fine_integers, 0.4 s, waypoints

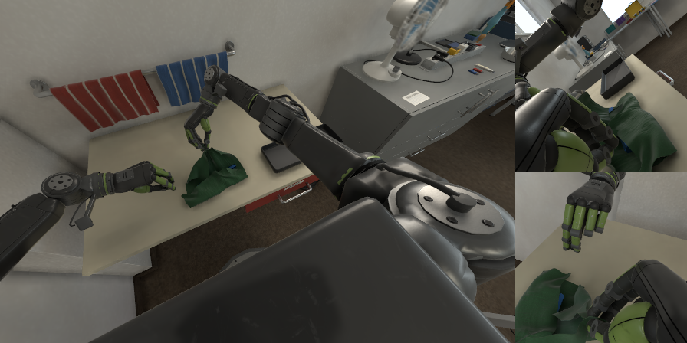R 529 -33 886, -47 7 -88, 1 100 7, 0, tips 16 41 124, 22 54 126, 4 54 126, -12 48 122, -28 49 110. L 436 110 863, 1 -50 -87, 0 87 -50, 0, tips 16 -45 122, 25 -52 126, 5 -48 124, -10 -42 60, -22 -40 54. Base. Head -26 57. Camera 86 -29 1348, 48 -24 -84, -44 -90 0
52877,-3342,88586,44,-26452,-958,0,1622,4113,12375,2156,5432,12587,427,5371,12564,-1214,4763,12195,-2772,4927,10953,43579,11044,86344,16,30259,-8081,0,1617,-4467,12193,2533,-5152,12580,473,-4823,12417,-977,-4163,6028,-2163,-4038,5448,0,0,0,-4504,10007

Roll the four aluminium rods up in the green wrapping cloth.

55486,-3356,85858,-196,-28519,-129,0,1727,5957,11599,2003,4206,12109,461,4722,12230,-1210,4839,12187,-2776,4920,10953,43582,11039,86342,15,30259,-8083,0,1524,-4432,12234,2391,-4975,12561,479,-4931,12485,-989,-4146,5946,-2130,-4039,5449,13,0,1,-4501,10006
